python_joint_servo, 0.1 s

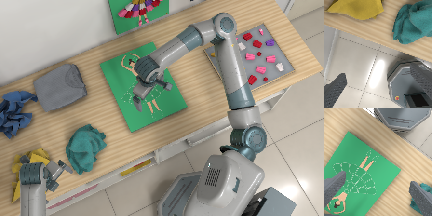R joints 115 40 -88 115 -65 98 -102, 496 -172 1111, 1 0 -100, 1 100 0, 128. L joints 122 52 -104 103 -68 98 -130, 561 324 1103, 0 0 -100, 0 -100 0, 128. Torso joints 643. Base. Camera 118 228 2479, 21 -27 -94, -81 -59 -1
right.servo_j([2.014, 0.696, -1.533, 2.007, -1.141, 1.711, -1.787])
right.gripper.move(0.128)
left.servo_j([2.137, 0.906, -1.808, 1.790, -1.190, 1.705, -2.273])
left.gripper.move(0.128)
torso.move(0.643)
base.move(0.000, 0.000, 0.000)

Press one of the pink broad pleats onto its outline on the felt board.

right.servo_j([2.036, 0.794, -1.513, 2.077, -1.187, 1.721, -1.797])
